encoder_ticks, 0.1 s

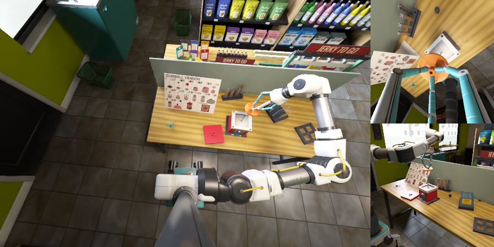R joints 105 83 -89 91 -74 95 3, 476 -426 354, 11 27 -95, -98 -11 -15, 17, tips 0 -16 199, 11 7 199, -14 8 199. Torso joints 367. Base. Camera 57 -10 1126, 36 2 -93, 3 -100 -1
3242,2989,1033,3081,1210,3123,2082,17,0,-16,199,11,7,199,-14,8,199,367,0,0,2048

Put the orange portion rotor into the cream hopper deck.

3236,2987,1031,3074,1213,3125,2052,2,0,-4,195,-3,-3,193,1,-4,193,367,0,0,2048
